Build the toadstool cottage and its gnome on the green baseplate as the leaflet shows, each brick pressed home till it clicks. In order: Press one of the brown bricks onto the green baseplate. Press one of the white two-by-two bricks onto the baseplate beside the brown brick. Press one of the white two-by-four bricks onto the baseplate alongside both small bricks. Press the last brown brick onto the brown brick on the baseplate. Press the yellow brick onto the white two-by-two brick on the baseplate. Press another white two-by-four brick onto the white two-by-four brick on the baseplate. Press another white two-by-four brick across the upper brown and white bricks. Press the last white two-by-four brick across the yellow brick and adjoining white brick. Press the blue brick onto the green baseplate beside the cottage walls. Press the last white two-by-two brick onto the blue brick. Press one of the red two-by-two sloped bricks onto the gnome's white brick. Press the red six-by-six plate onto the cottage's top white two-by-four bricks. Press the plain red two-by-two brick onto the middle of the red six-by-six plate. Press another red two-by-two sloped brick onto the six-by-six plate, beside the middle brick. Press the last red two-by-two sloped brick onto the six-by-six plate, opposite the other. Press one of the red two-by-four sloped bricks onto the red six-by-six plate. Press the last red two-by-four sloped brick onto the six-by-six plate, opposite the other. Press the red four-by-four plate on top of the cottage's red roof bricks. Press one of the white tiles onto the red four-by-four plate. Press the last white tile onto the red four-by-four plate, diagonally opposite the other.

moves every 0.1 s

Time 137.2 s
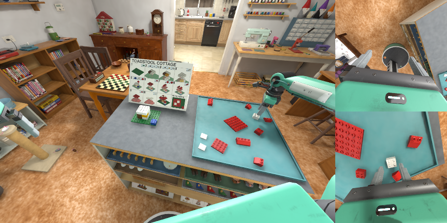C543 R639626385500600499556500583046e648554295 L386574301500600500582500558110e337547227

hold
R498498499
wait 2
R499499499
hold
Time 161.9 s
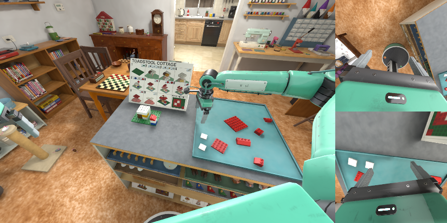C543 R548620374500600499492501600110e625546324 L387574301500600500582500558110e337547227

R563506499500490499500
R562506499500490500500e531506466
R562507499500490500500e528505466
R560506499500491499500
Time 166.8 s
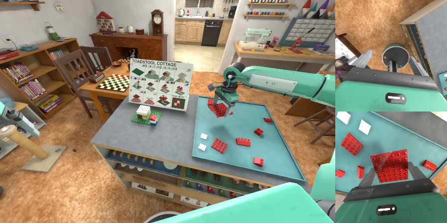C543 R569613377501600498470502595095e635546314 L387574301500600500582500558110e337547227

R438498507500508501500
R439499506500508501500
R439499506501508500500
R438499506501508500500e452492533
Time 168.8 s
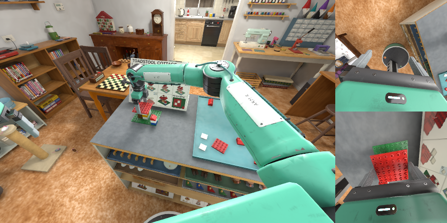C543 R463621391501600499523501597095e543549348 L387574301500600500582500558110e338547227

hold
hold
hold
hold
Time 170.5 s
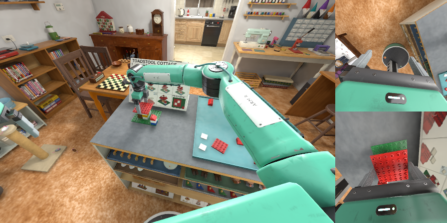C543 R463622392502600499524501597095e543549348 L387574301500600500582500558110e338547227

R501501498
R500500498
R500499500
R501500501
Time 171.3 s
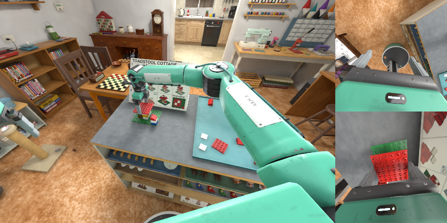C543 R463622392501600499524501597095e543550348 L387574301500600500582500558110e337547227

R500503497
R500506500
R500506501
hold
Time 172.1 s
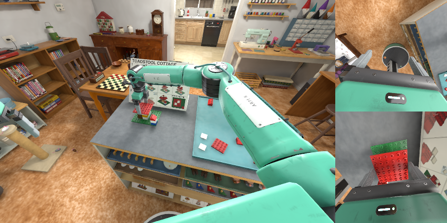C543 R463622392502600499524501597095e542550349 L387574301500600500582500558110e337547227

R501499499
R502499499500500500510
R502499498500500500509
hold
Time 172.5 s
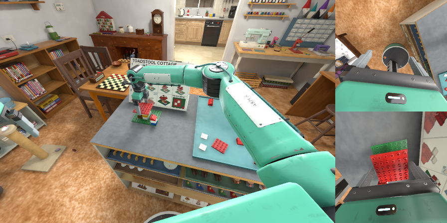C543 R463622391502600499524501597104e543550348 L387574301500600500582500558110e338547227

hold
R501497500
R501491500
R501486499500500501500
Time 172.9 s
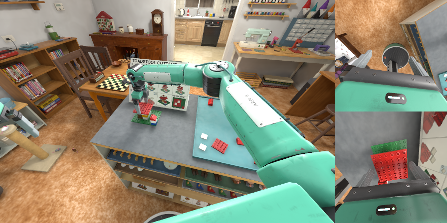C543 R463620392501600499524501597104e543549348 L387574301500600500582500558110e338547227

R502489499
R504497499
hold
hold
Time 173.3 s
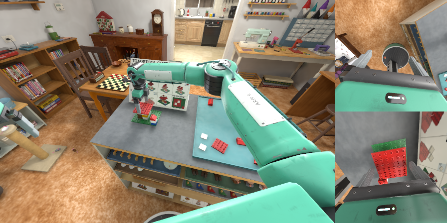C543 R464618392501600499524501597104e544548348 L387574301500600500582500558110e337547227

R501499499501500500460
R501499499501500500460
R501499499500500500460
R502499499500500500460
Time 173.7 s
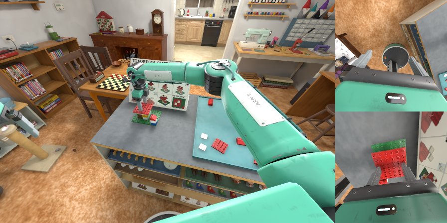C543 R464618392501600499524501597051e544548348 L387574301500600500582500558110e338547227

R501499499500500500477
hold
hold
R502502499
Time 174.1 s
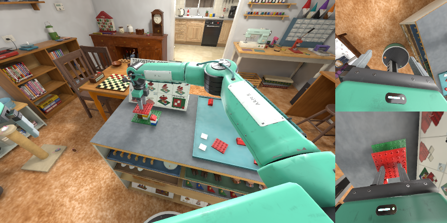C543 R464618392501600499524501597038e544548348 L387574301500600500582500558110e338547227

R502505499
R502508499
R501509499
R501513499
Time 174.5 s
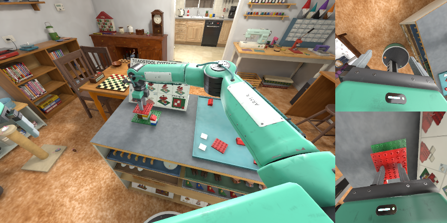C543 R464620392501600499524500597038e544549349 L387574301500600500582500558110e337547227

R501518499
R501522499
R501526499
R501527499
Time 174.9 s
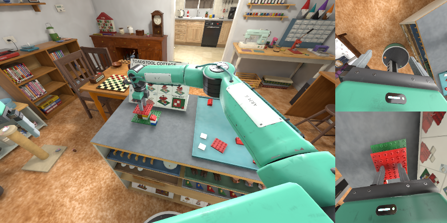C543 R463621393501600500524500597038e543550350 L387574302500600500582500558110e337547229

hold
hold
R501518499
R501512499
R501506499
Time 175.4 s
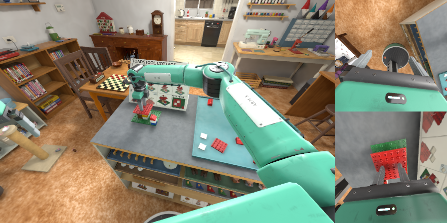C543 R463621393501600499524500597038e543550349 L387574302500600500582500558110e337547228

R501499499
R502492498
R505485497e503490500
R515480495e515485500
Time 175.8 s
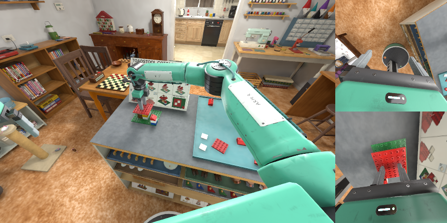C543 R464618391501600499524501597038e545547348 L387574301500600500582500558110e338547227

R528480492500502500500
R545486490500504500500
R558493488500506500500
R565499487499507500500
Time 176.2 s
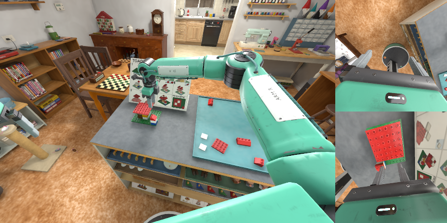C543 R481612388501600500529500596038e564541348 L387574301500600500582500558110e338547227

R566502486499508500508
R566505485500508500500
R566506485500508500500e559499484
R565506486499509500500e557499480
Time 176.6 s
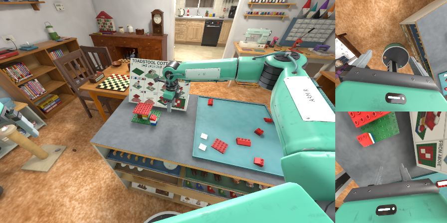C543 R508614381501600500540500592046e591540343 L387574301500600500582500558110e337547227

R566506486499509500500
R566506486500508500500
R565506486500508500500
R566506486500509499500
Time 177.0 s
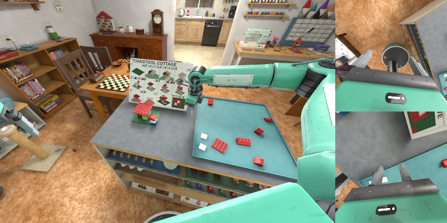C543 R536617375500600499551500586046e615542331 L387574301500600500582500558110e337547227

R564506486500509499500e545506465
R564506486500508500500e542506462
R565506486499508500500
R565506486499508500500
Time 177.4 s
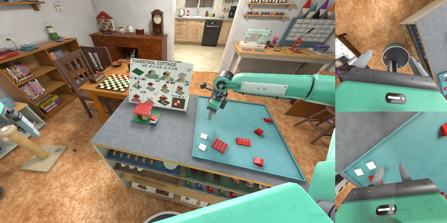C543 R563620370500600499562501579046e635546314 L387574301500600500582500558110e337547227

R565506486500508499500
R564505486500508499500
R563505486500509499500
R565506486500509499500
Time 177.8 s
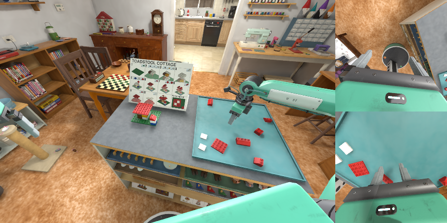C543 R591622364500600499571500570046e649552293 L387574301500600500582500558110e337547227

R564506486500508500500
R558505486500508500500
R551504488500508499500
R541503491500507499500
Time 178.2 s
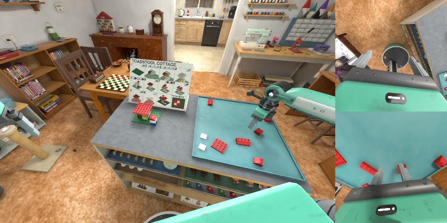C543 R616625358500600499579500561046e655558275 L386574301500600500582500558110e337547227

R532502493500506500500
R521501495500505500500
R514501496500503499500
R506500498500501499500
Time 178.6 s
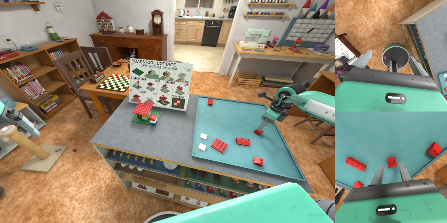C543 R626626356500600499583500555046e656559269 L386574301500600500582500558110e337547227

hold
hold
hold
hold
R498499499
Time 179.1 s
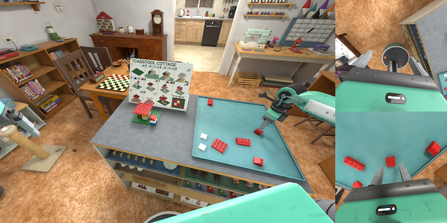C543 R627626356501600499583500555046e657559269 L386574301500600500582500558110e337547227

hold
hold
R499499499
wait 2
R500505499
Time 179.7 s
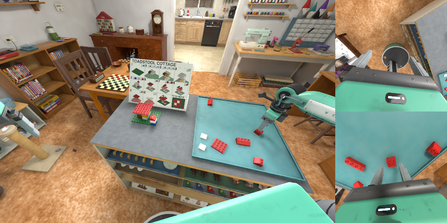C543 R626626356501600499583500555046e657559269 L386574301500600500582500558110e337547227

R499511500
R499517500
R499520499
R500516499
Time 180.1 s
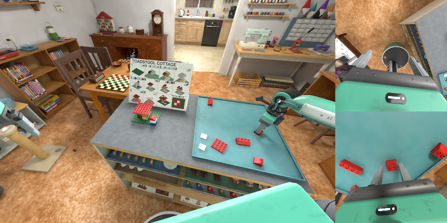C543 R626633356501600499583500555046e656559271 L386574301500600500582500558110e337547227

R500510499
hold
hold
hold
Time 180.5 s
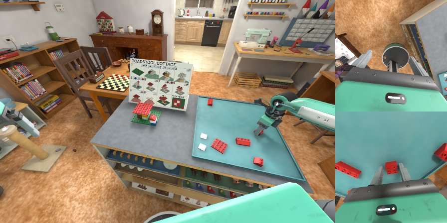C543 R626636356501600499583500555046e656559271 L386574301500600500582500558110e337547227

R500499499500500500460
R500499499500500500460
R500499499500500500460
R499499499500500500490
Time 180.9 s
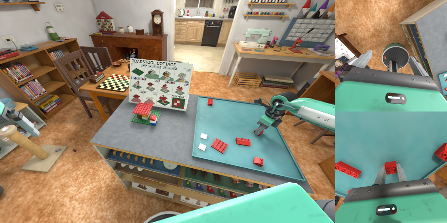C543 R626636356501600499583500555031e656559271 L386574301500600500582500558110e337547227

R500495499500500500490
R500489499500500500490
R499478499
R497466499e500503496
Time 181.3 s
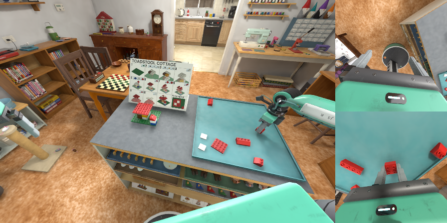C543 R626629356501600499583500555031e656559270 L386574301500600500582500558110e337547227

R492460500
R483460502500499500500
R471466506500498500500
R459473508500496500500
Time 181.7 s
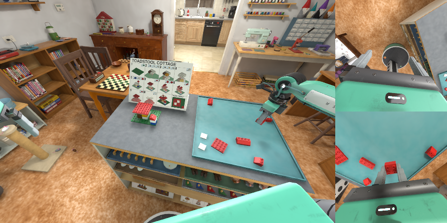C543 R617613358501600499582500557031e656558273 L386573302500600500582500558110e337547228

R450481510500494500500e489486533
R443488511500493500500e487481539 Le501497500
R438493512500492500500e483480544
R439495512500492501500e478481546
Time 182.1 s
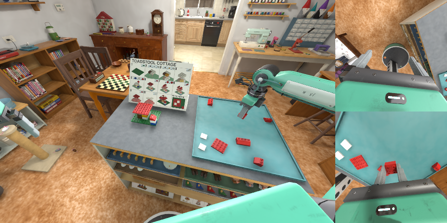C543 R592609364501600499576500565031e650552289 L386574301500600500582500558110e337547227

R438499511500492501500e475482546
R439499512500493501500e471482546
R438499512500493501500e467486547
R438498512500492501500e463487546
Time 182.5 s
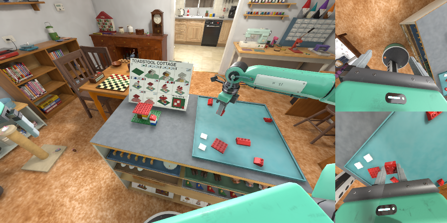C543 R566609369501600498568501573031e639545308 L387574301500600500582500558110e337547227

R438499512501492500500
R439499512501493500500
R439499512500493501500
R439499512500492501500e450492537
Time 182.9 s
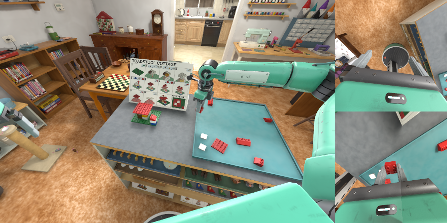C543 R540609375501600498559501580031e621540327 L387574301500600500582500558110e337547227

R439499512501492501500
R439498511501492501500
R439499512500492500500
R440499512500493500500
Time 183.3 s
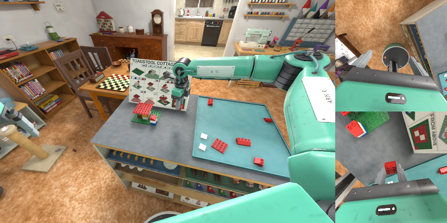C543 R513609381501600498549501587031e598539340 L387574301500600500582500558110e337547227

R440499512501493501500e442501520
R440499512501492501500e441501516
R441500512501492500500
R442501512501493500500
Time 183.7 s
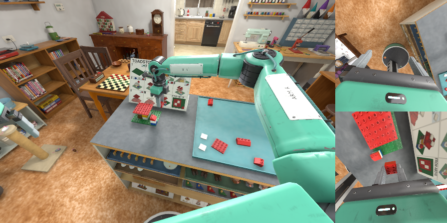C543 R487610387501600499539501592031e573539347 L387574301500600500582500558110e337547226

R445503512501493501500
R451506511500492501500
R461509509500492501500
R472512506501494501500
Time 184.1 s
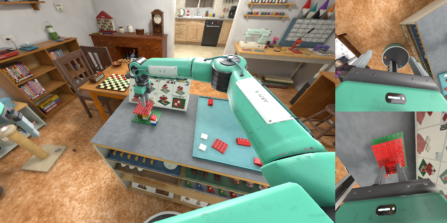C543 R467613391501600498529502596031e550544349 L387574301500600500582500558110e338547226

R484512504501495501500
R494510502501497500500
R499506501
R501502499
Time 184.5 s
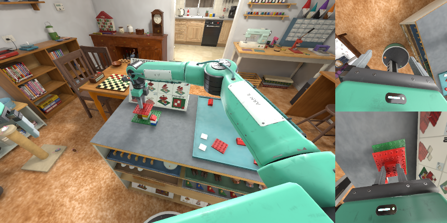C543 R463617392501600499525501597031e544548348 L387574301500600500582500558110e338547227

R502500499500499500500
hold
hold
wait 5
R503499499
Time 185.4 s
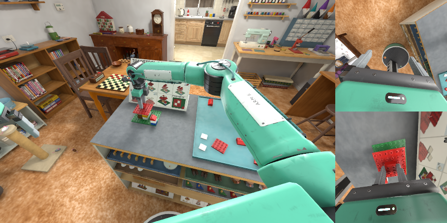C543 R463617392501600499524501597031e544548348 L387574301500600500582500558110e338547227

hold
hold
hold
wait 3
R501501499
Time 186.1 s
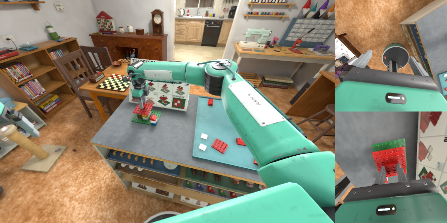C543 R464617392501600499524501597031e545548348 L387574301500600500582500558110e338547227

R500502498
R500503498
R501503499
R501502498
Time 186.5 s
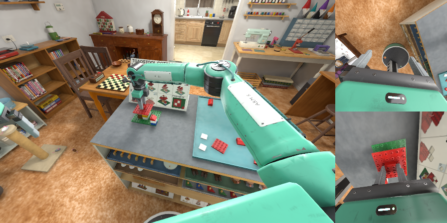C543 R464619392501600499524501597031e544549348 L387574301500600500582500558110e338547227

R500500497
R500500499
R500500502
R502500502
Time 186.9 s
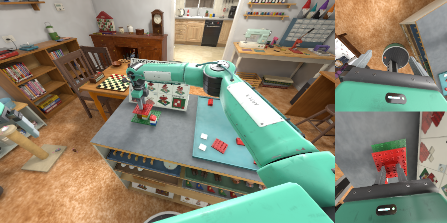C543 R463619392501600499524501597031e543549348 L387574301500600500582500558110e338547227

R505500501
R505500498
R503501496
R501506497500500501500
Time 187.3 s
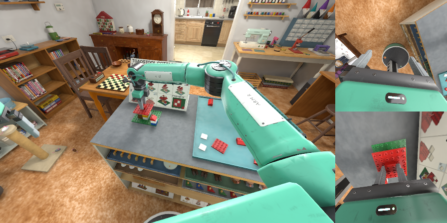C543 R464619392501600499524500597031e545549348 L387574301500600500582500558110e337547227

R500510499
R500511500499500500500
R500509500499500499500
hold
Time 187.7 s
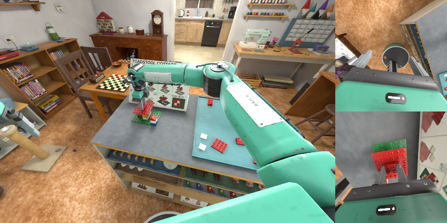C543 R463620392501600499525501597031e544550349 L387574301500600500582500558110e337547228

R500509500
hold
hold
R501504499
R501500499
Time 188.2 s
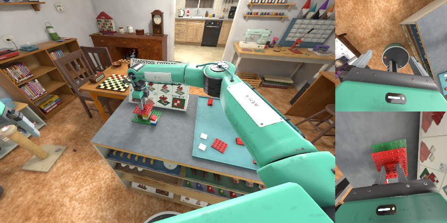C543 R464620392501600499525501597031e544550349 L387574301500600500582500558110e337547227

R501499499
R502499499500500499512
hold
R502498498499500500500
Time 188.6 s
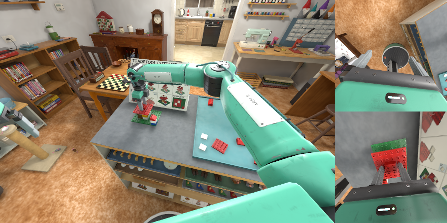C543 R464620392502600499525501597043e544549348 L387574301500600500582500558110e338547227

hold
R501498499
R501492499
R502484499
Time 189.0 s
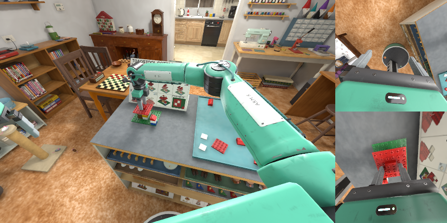C543 R464618391501600498525501597043e544549348 L387574301500600500582500558110e338547226

R505477497
R511476493
R526480486e528484501
R541487478500501500500e545485501
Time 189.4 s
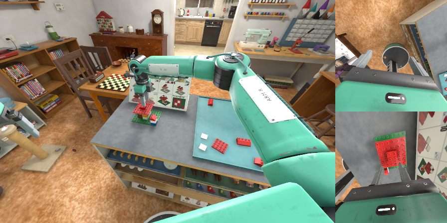C543 R471609388502600499525501597043e552542348 L387574301500600500582500558110e338546227

R552495472500502500500e556489499
R557501469500503500500e562493495
R559505468500503500500e561497492
R559507467499504500500e561499488
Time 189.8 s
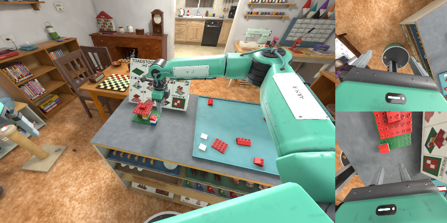C543 R494610375501600500529500596043e577538346 L387574301500600500582500558110e337547227

R559508467499504500500e560500484
R559509468499504500500
R560509468500504500500
R559509468500504500500
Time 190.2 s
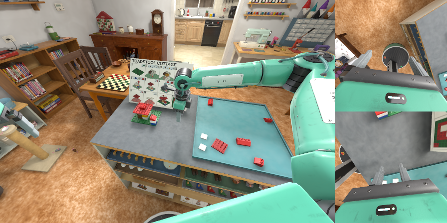C543 R519613361500600500534500594043e603539338 L387574301500600500582500558110e337547226

R560509467499504499500
R560509467499505499500
R560509467499505500500e552508458
R559509468500504500500e550511453
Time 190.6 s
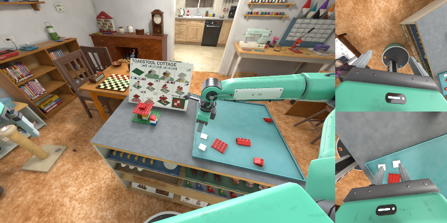C543 R543617347500600499541501591043e627543322 L387574301500600500582500558110e337547227

R559508468500504499500e550515447
R559508468500504499500
R559509467499504500500
R559509467499504500500
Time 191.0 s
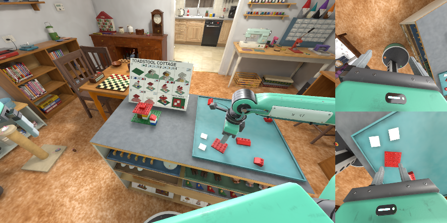C543 R568620333500600499546501589043e647551296 L387574301500600500582500558110e337546227

R559509468500504499500
R557509469500504499500
R553508471500504499500
R548507473500504499500
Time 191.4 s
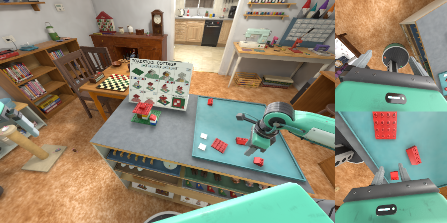C543 R591624321500600500551501586043e658562261 L386574302500600500582500558110e337547227

R539505478499504499500e502517444
R531504483499504499500
R521503489
R512502493500501500500
